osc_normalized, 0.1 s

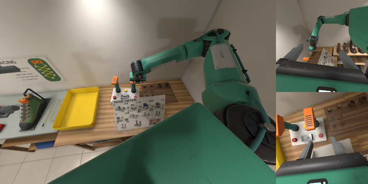R 575 -265 336, 36 -19 -91, -47 -88 0, 55. L 430 204 662, -10 -99 -11, -92 13 -37, 110. Base. Head -27 52. Camera 122 -34 858, 55 -28 -79, -46 -89 0

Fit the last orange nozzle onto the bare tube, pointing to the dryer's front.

[0.000, 0.000, 0.000, 0.000, 0.000, 0.000, -0.01, 0.000, 0.000, 0.000, 0.000, 0.000, 0.000, -1.00, 0.000, 0.000, 0.000, 0.000, 0.000]
